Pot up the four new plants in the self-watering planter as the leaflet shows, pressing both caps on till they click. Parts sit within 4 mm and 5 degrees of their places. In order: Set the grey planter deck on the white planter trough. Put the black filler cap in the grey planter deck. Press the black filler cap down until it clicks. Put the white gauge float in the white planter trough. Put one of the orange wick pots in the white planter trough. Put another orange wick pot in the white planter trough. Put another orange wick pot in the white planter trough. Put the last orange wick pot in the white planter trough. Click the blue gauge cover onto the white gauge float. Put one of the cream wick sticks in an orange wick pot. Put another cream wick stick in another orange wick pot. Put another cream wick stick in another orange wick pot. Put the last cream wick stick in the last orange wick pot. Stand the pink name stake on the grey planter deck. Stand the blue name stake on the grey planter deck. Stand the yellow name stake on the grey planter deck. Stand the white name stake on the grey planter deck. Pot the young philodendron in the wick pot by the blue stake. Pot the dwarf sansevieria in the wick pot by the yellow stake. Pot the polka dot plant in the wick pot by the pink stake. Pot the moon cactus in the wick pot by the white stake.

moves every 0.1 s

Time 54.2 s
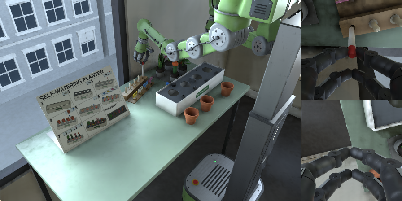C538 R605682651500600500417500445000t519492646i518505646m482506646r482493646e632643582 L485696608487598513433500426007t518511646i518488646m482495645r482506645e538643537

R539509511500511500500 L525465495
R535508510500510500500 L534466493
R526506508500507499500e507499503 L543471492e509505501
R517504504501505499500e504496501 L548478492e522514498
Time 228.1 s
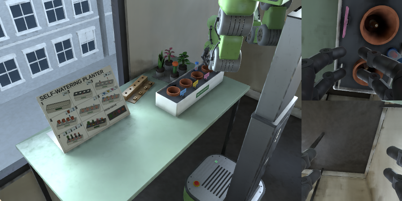C538 R646672651498599511414493551100t518442647i518558647m482558647r482442647e646638572 L590691588501600499418502557016t519516647i518484646m482484647r482516646e583646514

R448499506507490501500 L454499470499485501500
R448499506507490501500 L454499470499485501500
R448499506506490501500 L454499469499486501500
R448498507506490501500 L454499469499486501500
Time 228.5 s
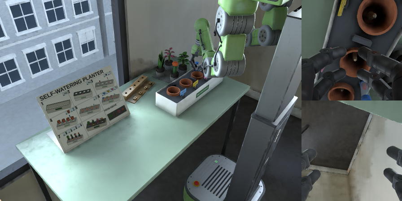C538 R623672655495598519408488536100t518442647i518558647m482558647r482442647e641642573 L570690575502600499408502538016t519516647i518484646m482484647r482516646e577648502

R447498507507490501500 L453499470499486501500
R447499507508490500500 L453498470499486501500
R447499506507490500500 L453498469499486501500
R448499503507489500500 L453499469499485501500
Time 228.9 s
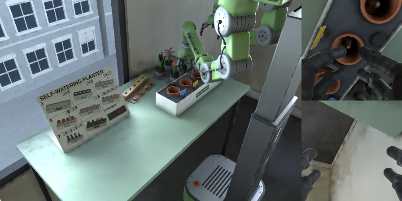C538 R599672659492596528403486521100t518442647i518558647m482558647r482442647e633644577 L549690563502600499402502518016t519516647i518484646m482484647r482516646e573649494

R448499498508489500500 L453499469499485501500
R450499490509489499500 L454499469499486501500
R455498478509488499500 L454498469499486501500
R462499466509488499500 L454498469500486501500
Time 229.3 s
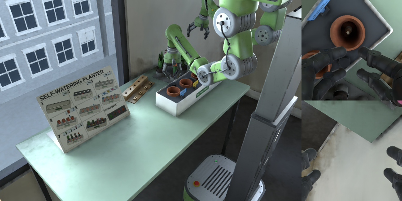C538 R577672655489592537401487502100t518442647i518558647m482558647r482442647e627645575 L529689550502600499400502496016t519516647i518484646m482484647r482516646e570648490

R473500455509489498500 L454499469500486501500
R481503450508490498500 L454499469499486502500
R485509449507490498500 L454498469499485502500
R487518453507490497500 L454498470499485501500
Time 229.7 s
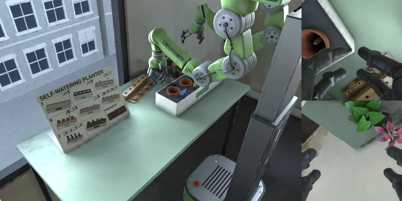C538 R567674634485587547401492485100t518442647i518558647m482558647r482442647e631651561 L509689537501600499403501475016t519516647i518484646m482484647r482516646e564648489

R489530460508490497500 L453498471499486501500
R491538469507491497500 L454498470500486501500
R493540480505493497500 L456498467500485501500
R494535490504495498500 L460498463499485501500
